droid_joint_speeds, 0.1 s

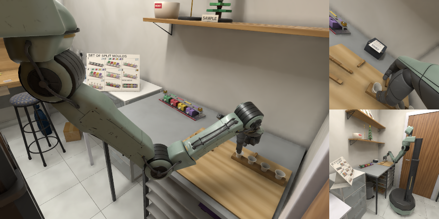R joints 39 34 94 24 -94 -30, 642 -327 86, 5 0 -100, 100 -1 5, 24, tips 19 26 148, 19 86 150, 8 52 89, -13 48 80. Torso joints 594. Base. Camera -47 -487 594, 65 59 -48, 69 -72 3

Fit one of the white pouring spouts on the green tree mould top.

[-0.02, -0.02, 0.05, -0.01, -0.02, 0.02, 0.79, 0.000, 0.000, 0.000, 0.000, 0.000, 0.000, 0.000, 0.000, 0.000, 0.000, 0.000, 0.000, 0.000, 0.000, 0.000, 0.01]
